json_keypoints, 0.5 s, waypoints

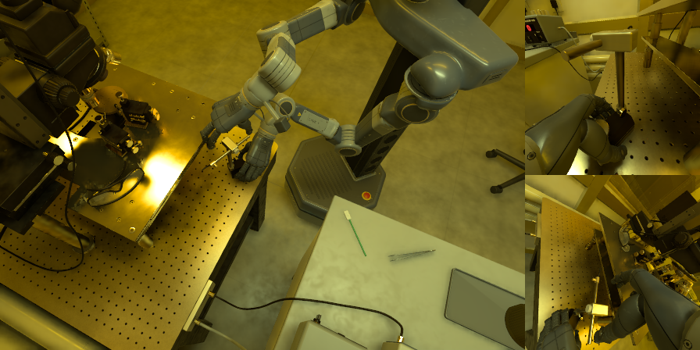R 576 127 1012, 2 -17 -98, 100 3 2, 92, tips 15 -7 124, 24 101 125, 6 100 125, -10 40 66, -22 39 59. L 551 104 803, 52 -15 -84, -38 -92 -7, 62, tips 15 -9 124, 21 -86 125, 4 -85 125, -12 -85 121, -27 -86 110. Camera 659 576 1665, -17 -43 -89, -94 34 2
{"right": {"points": [573.2, 147.8, 1130.1, 520.2, 125.4, 1010.9, 632.2, 128.9, 1013.1], "thumb": [15.3, -6.6, 124.2], "index": [24.1, 100.6, 125.3], "middle": [5.8, 100.2, 125.3], "ring": [-9.8, 40.1, 65.9], "little": [-21.6, 38.8, 59.3]}, "left": {"points": [489.1, 121.0, 903.9, 535.7, 65.9, 799.7, 566.5, 141.4, 805.6], "thumb": [15.4, -8.7, 124.3], "index": [20.8, -85.9, 125.5], "middle": [3.8, -85.1, 125.5], "ring": [-12.4, -84.7, 121.3], "little": [-27.5, -86.3, 109.6]}}

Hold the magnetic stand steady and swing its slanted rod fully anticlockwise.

{"right": {"points": [573.3, 146.2, 1081.6, 520.9, 123.9, 962.1, 632.6, 127.8, 964.6], "thumb": [15.2, -6.2, 124.5], "middle": [5.8, 100.1, 125.3], "ring": [-9.8, 40.2, 65.9], "little": [-21.1, 38.8, 60.0]}, "left": {"points": [488.9, 120.3, 903.6, 537.7, 70.7, 799.7, 564.0, 135.0, 804.8], "thumb": [15.4, -17.0, 124.3], "index": [20.8, -86.8, 125.5], "middle": [3.8, -75.4, 125.5], "ring": [-12.2, -75.6, 121.3], "little": [-27.4, -79.5, 109.5]}}
